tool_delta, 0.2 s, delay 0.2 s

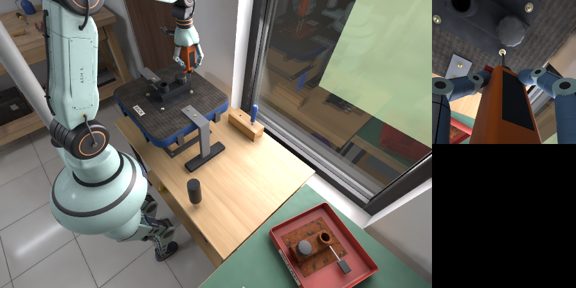R -108 523 824, 0 100 0, 76 0 65, 39, tips 0 -26 145, 24 14 146, -27 9 146. Base. Camera 916, 0 79 61, 100 0 0

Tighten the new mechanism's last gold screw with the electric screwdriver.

R497500504500500500485t500523489i468484481m533486481 B500500500
